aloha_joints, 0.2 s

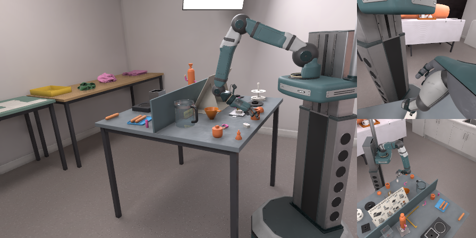R joints 38 56 110 66 -126, 230 -176 83, -63 -13 -77, -21 98 0, 41, tips 15 9 124, 15 85 125, 7 44 74. Torso joints 725. Base. Camera 959 1051 536, -23 -92 -31, -96 26 -7
[0.656, 0.973, 1.928, 1.152, -2.192, 0.43, 0.015, 0.009, 0.124, 0.015, 0.085, 0.125, 0.007, 0.044, 0.074, 0.725, 0.000, 0.000, 0.000]

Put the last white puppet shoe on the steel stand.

[0.680, 1.046, 1.803, 1.214, -2.186, 0.43, 0.015, 0.008, 0.124, 0.015, 0.085, 0.125, 0.007, 0.044, 0.075, 0.725, 0.000, 0.000, 0.000]
